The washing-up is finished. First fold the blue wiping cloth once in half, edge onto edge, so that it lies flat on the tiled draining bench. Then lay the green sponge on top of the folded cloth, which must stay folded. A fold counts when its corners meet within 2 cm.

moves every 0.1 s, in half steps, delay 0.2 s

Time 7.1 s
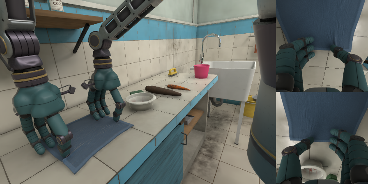C518 R456578407496600497417499555066t500452732i537546735m500546735r463546735e555445375 L418578354501600504583501445066t500548732i537455734m500454735r463455734e462390329

R503500498501500497500
R505498497t500501500i500499500m500499500r500499500 L505500497t500499500m500501500
R508500495t500504500i500498500m500498500r500498500 L508502495t500495499i500501500m500502500r500501500
R512500493t500507498i500497499m500497499r500497499 L512502493t500493498i500502500m500503499r500502500
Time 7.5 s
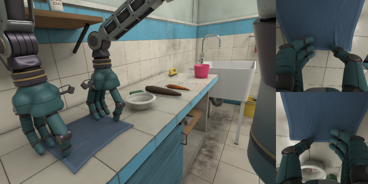C518 R455578407498600496417500555066t500451732i537546735m500545734r463546735e555449374 L418578355503600503583500444066t500549732i537455734m500455734r463455734e462390330

R514500491t500508498i500496499m500496499r500496499 L514502491t500492498i500503500m500504499r500503500
R514500491i500496499r500496499 L512500490t500493499i500504500r500504500
R512498493t500504500m500497500 L511500491499500498500m500504500
R510498494t500503500i500497500m500497500r500498500 L509500492t500496500i500503500m500504500r500504500
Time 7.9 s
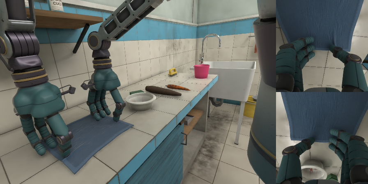C518 R457579407498600497417500556059t500456731i537543734m500543734r463543734e555446374 L419578354502600504583500444059t500544731i537456734m500457734r463455734e462390330

R510498494t500503500i500497500m500497500r500498500 L510500494t500497500i500503500r500504500
R510498494i500497500m500497500r500497500 L510500494t500497500i500503500m500504500r500504500
R510500494t500502500i500497500m500497500 L510500494t500497500i500503500m500504500r500504500
R510500494t500502500i500497500m500496500r500497500 L510500494t500497500i500503500m500504500r500504500
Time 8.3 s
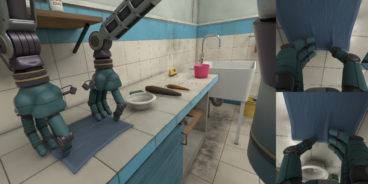C518 R458579406498600497417500556051t500461730i537540734m500541733r463540734e555442375 L420578353502600503583500444050t500538730i537459734m500460734r463459734e462389330

R510498494t500502500 L509500492t500497500i500503500m500504500
Ri500498500m500497500r500498500 L509500492i500503500r500503500
R507498496t500502500i500498500m500497500r500498500 Lt500498500i500503500m500503500r500503500
Ri500498500r500498500 Lt500498500i500503500m500503500r500504500
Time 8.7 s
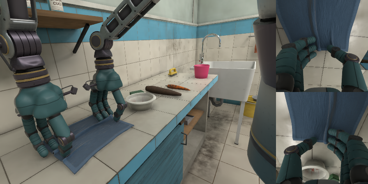C518 R459579405498600497417500555045t500464730i537537734m500538733r463537734e555440375 L421578352502600503583500444043t500535730i537463734m500464733r463463734e462389329

Ri500498500r500498500 Lt500498500i500503500m500503500
Rt500501500i500498500m500498500r500498500 Lt500498500m500503500r500503500
Rt500501500i500498500 Lt500498500i500503500m500503500
Rt500502500i500498500m500497500r500498500 Lt500497500m500503500r500503500
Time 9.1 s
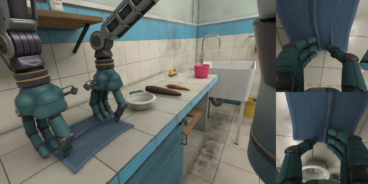C518 R459579405498600497417500555040t500466730i537535734m500535733r463534733e555439375 L422578352502600503583500444036t500532730i537467734m500468733r463467734e462389329

R505500497498500501500t500502500i500498500 L505500497t500497500i500503500
R507500496t500503500i500498500r500498500 L507500496t500497499m500503500r500503499
R508500495i500498500m500498501 L510500494t500497499i500503499m500503500r500503499
R510500494t500502500i500498500r500498500 L510500494m500503500r500503500
R510500494t500502500i500498500m500497500 L508500495t500498500i500502500
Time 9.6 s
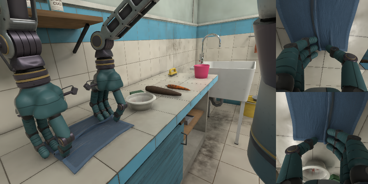C518 R460579405497600496417500555037t500468729i537533734m500533733r463533733e556438375 L422578352503600503583500444031t500529730i537469734m500470733r463469734e462389329

R508500495t500502500i500498500r500498500 L508500495
R508500495i500498500m500497500r500498500 L508500495499500498500t500498500i500502500m500502500r500501500
R508498495i500498500r500498500 L508500495r500502500
R510500494t500501500i500498500m500498500r500498500 L508500495i500502500m500502500
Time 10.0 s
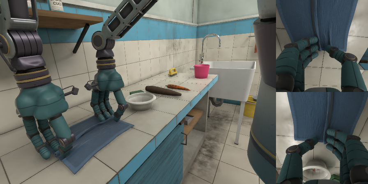C518 R460579404497600496417500555032t500471729i537531734m500531733r463531733e556436375 L423578351502600503583500444026t500527729i537471734m500472733r463471733e462388329

R510500494i500498500m500498500r500498500 L510500494t500499500r500502500
Rt500501500m500498500 L510500494i500502500m500502500
R508500495i500498500m500498500r500498500 L508500495t500499500r500502500
R508500495t500501501m500498500 L508500495
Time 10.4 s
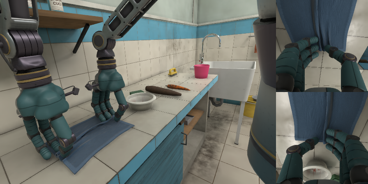C518 R461579403497600496417500555029t500473729i537529734m500530733r463529733e556434375 L424578351503600503583499444023t500525729i537473733m500473733r463473733e463388329

R507498493 L510500496t500499500i500501500
R508500495t500501500i500499500m500498500r500499500 L511502495m500502500
R508500495t500501500i500498500m500498500r500498500 L508500495i500501500r500501500
Rt500501500m500498500 L508500495i500501500
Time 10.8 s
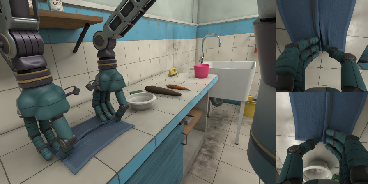C518 R462579403497600496417500555026t500474729i537527733m500528733r463527733e556433375 L425578350503600503583499444021t500524729i537474733m500474733r463474733e463388329

R505498497 Lt500499501
Rt500501500i500498500m500498500 Li500501500r500501500
Rr500499500
Rr500499500 Lt500499500i500502500m500502501r500502500
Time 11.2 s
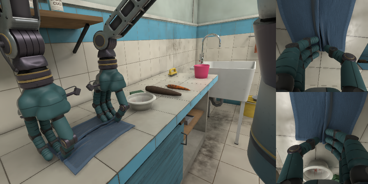C518 R463579402497600496417500555022t500476729i537526733m500526733r463526733e556432375 L426578350503600503583499444019t500523729i537475733m500476733r463475733e463388329

Lt500499500
Rt500501501i500499500m500499501 Lt500498500i500502500
Rt500500501 Lt500499500i500501500
R504498500t500497501i500502500m500502501r500502501 L503500498502500499500t500503501i500498501m500498501r500498501
R504498500t500491502i500507501m500506501r500506501 Lt500510502i500494501m500494501r500494501
R504498500t500488502i500509501m500509501r500509501 L504500495t500513502i500491501m500491501r500491501
Rt500487502m500509501r500508501 L502500496500500500500t500513502i500491501m500490501r500491501
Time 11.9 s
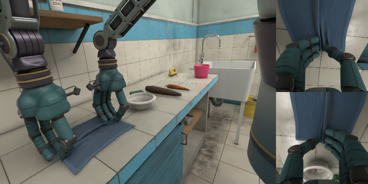C518 R463579402497600496417500555023t500474730i537526734m500526733r463526734e556432375 L426578350503600504583500444018t500523730i537475734m500477733r463476733e463388327

Rt500489502m500508501r500507501 Lt500511502i500493501m500490502r500492502
Rt500491502m500506501 Lt500509501m500492501r500494501
Rm500505501 L503500498t500507501m500494501r500495501
Rt500492501i500503500m500507501r500505501 Lt500508501i500495500m500492501r500492501
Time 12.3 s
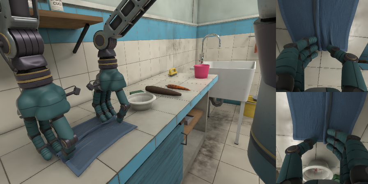C518 R463578402498600496417500555041t500464731i537533734m500533734r463534734e556432375 L426578349503600504583500444037t500534732i537467735m500469734r463469734e463388327

Rr500505501 Li500495500m500493501r500493501
Rt500491500i500505500m500508501r500508500 Lt500508501i500492500m500491501r500490501
Ri500504500m500507501 Lm500492501
Rt500492500i500506500m500509501r500509500 Lt500509500m500490500r500490500
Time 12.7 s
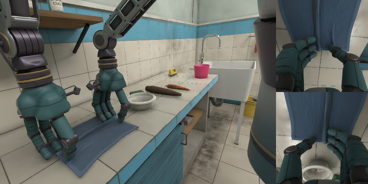C518 R463578402498600496417500555052t500458732i537535734m500538734r463537735e556432375 L426578349503600504583500444050t500541732i537463735m500463734r463463735e463387328

Lr500492500
Rt500492500i500506500m500510500r500507500 Lt500508499i500497500m500491500r500490500
Rt500494500i500504500r500505500
Rt500493500i500505500m500510500r500507500 Lt500507500i500494500m500491501r500491501
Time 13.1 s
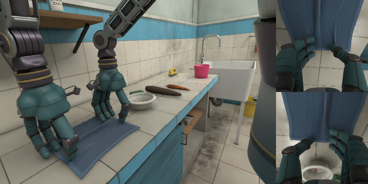C518 R463578402497600496417500555066t500451732i537541734m500545735r463546735e556432375 L426578349503600504583500444067t500549732i537458735m500454734r463454734e463387328

Ri500504500 Lt500506500i500494500
Rt500496500i500501500m500506500r500504500 Lt500505500i500499499m500494500
Rt500504500i500497500m500498500r500498500 Lt500498500i500504499m500501500r500501500
R503496501t500508499i500495500m500495500r500495500 L503498498t500493500i500507500m500504500r500505500
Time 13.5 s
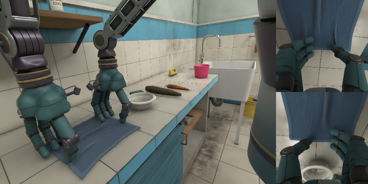C518 R463578402498600496417500555076t500447732i537545734m500551734r463550734e556432375 L426578349502600504583500444072t500552731i537453735m500451734r463449734e463387328

R503486501501502502500t500510499i500495499m500494500r500494500 L503490498500500500500t500491499i500506500m500506500r500506500
R503482498m500495500 L505484497
R507480496501500502500t500506500i500497500m500495500r500496500 L507482496t500493499i500504500m500504500r500504500
R507486496t500505500i500496500m500496500r500496500 L507486496t500495500i500504500m500504500r500504500
